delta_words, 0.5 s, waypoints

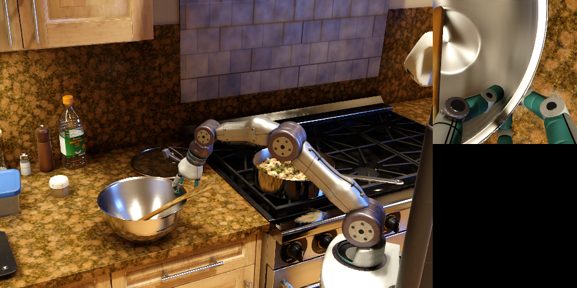R -98 761 1383, -37 91 16, 71 17 68, 8, tips 0 -9 123, 5 3 120, -15 9 121. Camera 869, 1 40 92, 100 -2 0

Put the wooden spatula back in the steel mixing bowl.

R left 1 up 1 tipaway 0 close 8t500507496i497498498m504498499
